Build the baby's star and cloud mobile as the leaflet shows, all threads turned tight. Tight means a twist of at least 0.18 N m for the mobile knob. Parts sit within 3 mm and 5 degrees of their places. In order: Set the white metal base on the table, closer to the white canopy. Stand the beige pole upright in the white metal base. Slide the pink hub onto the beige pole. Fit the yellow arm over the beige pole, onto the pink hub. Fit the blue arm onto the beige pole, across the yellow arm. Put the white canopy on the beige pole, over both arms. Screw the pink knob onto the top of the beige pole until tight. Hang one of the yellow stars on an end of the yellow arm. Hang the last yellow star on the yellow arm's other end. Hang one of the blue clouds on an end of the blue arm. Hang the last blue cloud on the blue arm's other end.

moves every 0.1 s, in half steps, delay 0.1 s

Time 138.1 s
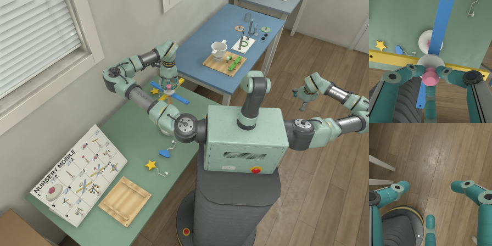C552 R659752490520591536569513429077t500454646i540523646m459524647e693700415 L476731497496600501510499599022t500518646i517491647m483490645e424676451

L499498497495636502500
L499498497495636502500
L499500497495636502500
L499500497495634502500
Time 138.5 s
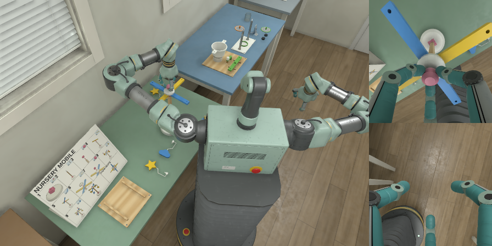C552 R659752490520591536569513429077t500454646i540523646m459524647e693700415 L476731497496600501579502561022t500518646i517491647m483490645e424674450

L499500497495634502500t500487494i482510490m517511491
L499498497495636502500e506478500
L499500497495636502500
L499500497494636504500
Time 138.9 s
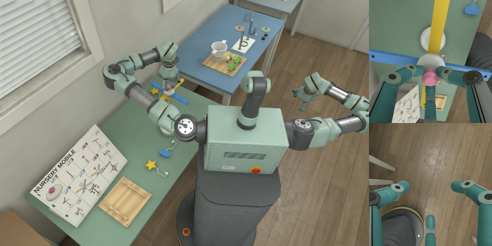C552 R659752490520591536569513429077t500454646i540523646m459524647e693700415 L476731497496600502599504485022t500518645i516491647m483490646e424670450

L499500497494634504500
L499498497495634502500
L499500497493634502500
L498500499493632502500
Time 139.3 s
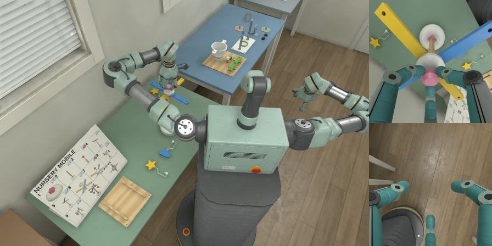C552 R659752490520591536569513429077t500454646i540523646m459524647e693700415 L476731496496600502558504418022t500518645i516491647m483490646e425668449

L498500499495614502500
L499500497497588501500
L499498497497552501500
L499498497500524500500
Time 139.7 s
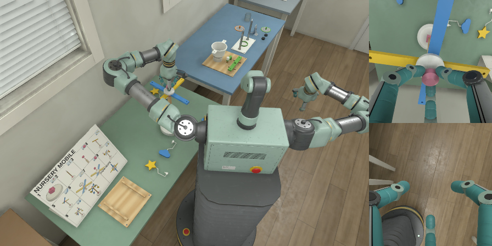C552 R659752490520591536569513429077t500454646i540523646m459524647e693700415 L476731496496600501497501400022t500518645i516491647m483490646e425667449

L498500499500508500500
hold
hold
Lt500490496i488509493m514508493
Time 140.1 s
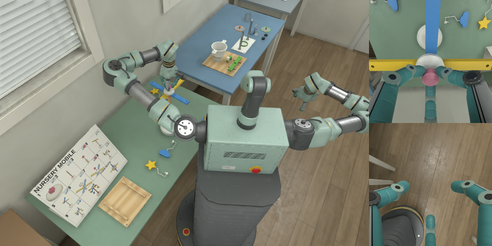C552 R659752490520591536569513429077t500454646i540523646m459524647e693700415 L476731497496600501490501400022t500518645i516491646m482490646e425667449

Lt500497499i496503498m505503498
Lt500501500i501500500m499500500
Lt500502500i502499500m498499500
L499500497t500503500i502498500m497498500
Lt500504500i503498500m497498500
